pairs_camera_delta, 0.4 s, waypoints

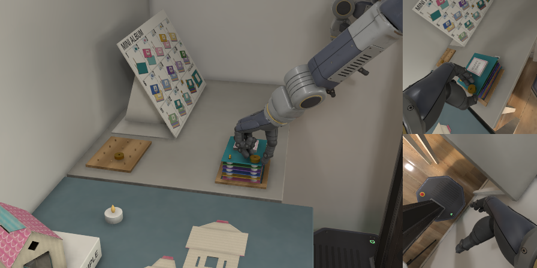R 464 -161 1438, 62 76 20, -76 53 38, 96, tips 15 -12 123, 21 106 124, 4 106 125, -13 107 122, -28 104 102. L 126 49 1048, 0 88 48, 71 34 -62, 31, tips 15 -24 124, 24 -69 125, 6 -70 125, -10 -40 66, -22 -39 59. Base. Camera 1401, 0 -89 -46

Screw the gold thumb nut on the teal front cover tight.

R: position x=-1 y=+0 z=+1 | L: position x=-2 y=+0 z=+0 rotation rx=-0.3 ry=-26.3 rz=-13.4 grip=-1 thumb thumb_x=+0 thumb_y=+0 thumb_z=+0 index index_x=+0 index_y=+0 index_z=+0 middle middle_x=+0 middle_y=+0 middle_z=+0 ring ring_x=+0 ring_y=+0 ring_z=+0 little little_x=+0 little_y=-1 little_z=+0
